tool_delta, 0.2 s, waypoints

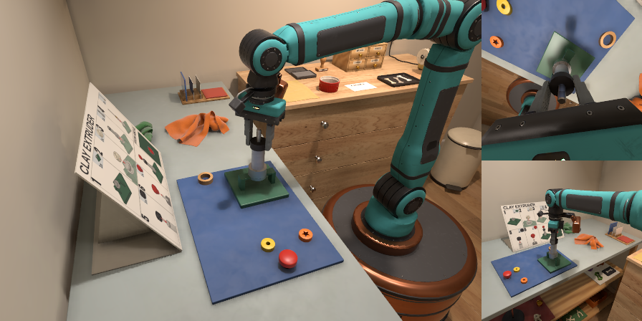R 49 416 666, 0 100 0, -89 0 46, 43. Camera 578, 0 58 82, 100 -1 0

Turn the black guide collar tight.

R500499500500500501518
